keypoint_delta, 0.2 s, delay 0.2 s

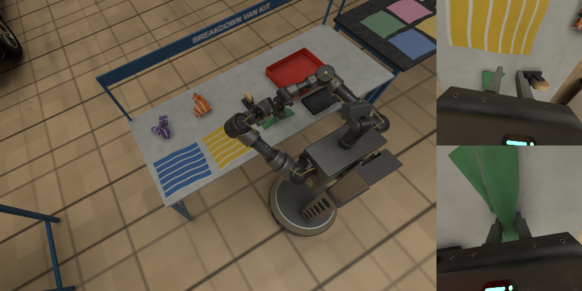R 284 1391 894, 0 100 1, 49 1 -87, 27. L 113 1261 805, -19 93 32, -46 -37 81, 28. Base. Camera 1407, -8 89 45, 100 9 0

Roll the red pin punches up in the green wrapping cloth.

R500500500505501491495500508 B500500500
